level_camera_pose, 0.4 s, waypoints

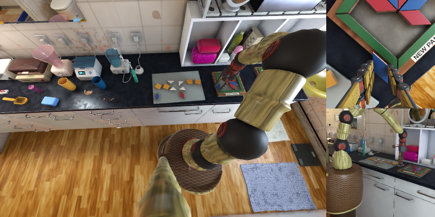R 445 744 480, -1 100 -1, 75 0 -66, 31. Camera 812, 0 93 36, 100 0 0
R611686370499600499575500434031

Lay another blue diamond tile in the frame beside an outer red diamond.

R632688375500600500575500434028
